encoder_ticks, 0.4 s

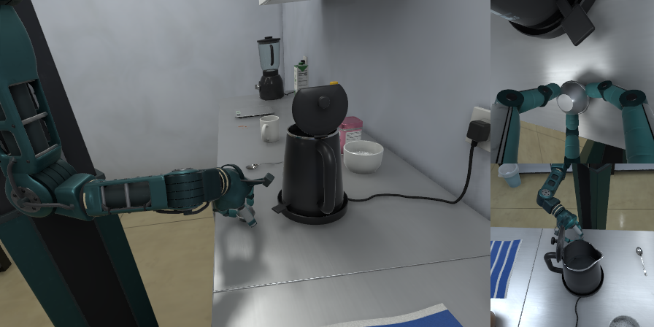R joints -36 -12 106 66 -66 109, 230 303 30, -12 48 -87, 7 -87 -49, 39, tips 0 -27 152, 24 14 152, -24 14 152. Torso joints 829. Camera 632 -101 436, -62 66 -43, 76 65 -10
1643,1906,3258,2795,1296,3283,39,0,-27,152,24,14,152,-24,14,152,829

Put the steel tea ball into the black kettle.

1642,1909,3333,2768,1256,3349,24,0,-16,147,10,5,145,-10,5,145,829
